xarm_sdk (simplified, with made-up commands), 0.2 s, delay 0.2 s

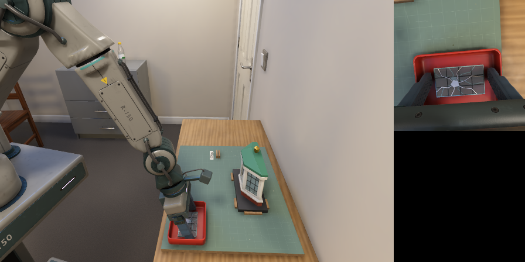R 552 132 31, 29 6 -96, 23 -97 1, 87. Camera 687 -264 554, -24 83 -51, 96 27 -1
arm.set_servo_cartesian([552.3, 132.2, 30.6, 179.6, -17.0, 13.4])
arm.set_gripper_position(676)

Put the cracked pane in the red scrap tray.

arm.set_servo_cartesian([551.4, 131.6, 37.8, 179.5, -16.9, 13.4])
arm.set_gripper_position(671)
